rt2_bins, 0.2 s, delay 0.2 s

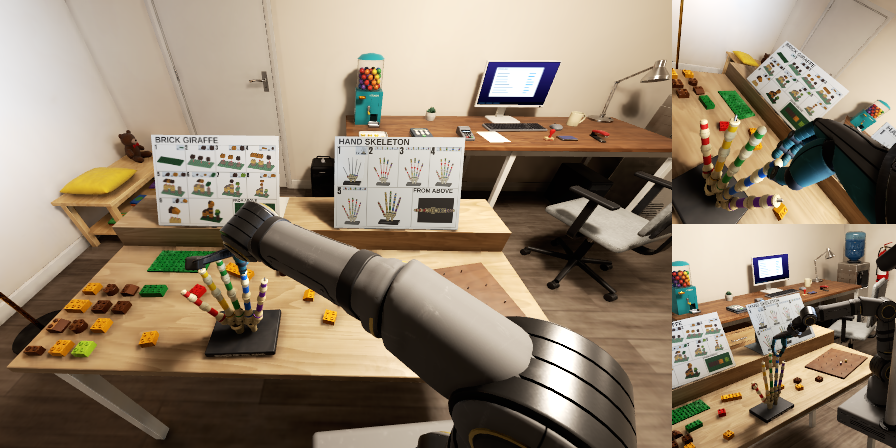R 402 315 1025, 4 21 -98, 97 21 9, 10, tips 12 27 105, 20 49 106, 5 50 105. Base. Camera 25 153 1416, 78 -6 -62, -7 -100 0

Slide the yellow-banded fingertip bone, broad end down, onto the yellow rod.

0 128 128 128 128 128 128 196 128 128 128 128 128 128 128 128 128 128 128 128
